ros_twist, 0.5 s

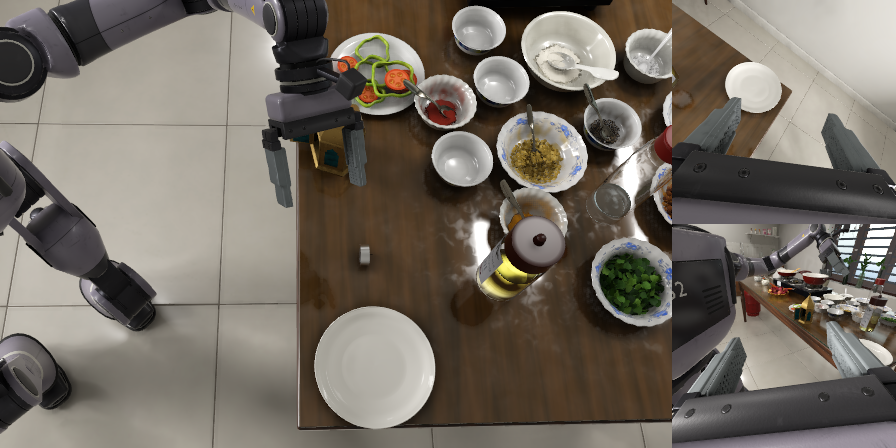R 373 -116 1072, -26 96 -7, 93 27 24, 94. L 471 421 1098, 63 -41 -66, -37 -91 21, 94. Camera 689 156 1825, -21 31 -93, 72 69 6

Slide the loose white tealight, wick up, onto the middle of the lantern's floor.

right_twist: {linear: {x: 0.000, y: 0.000, z: 0.000}, angular: {x: 0.00, y: 0.00, z: 0.00}}
right_gripper: {position: 0.094}
left_twist: {linear: {x: 0.077, y: 0.110, z: -0.298}, angular: {x: 0.36, y: 0.17, z: -0.46}}
left_gripper: {position: 0.094}
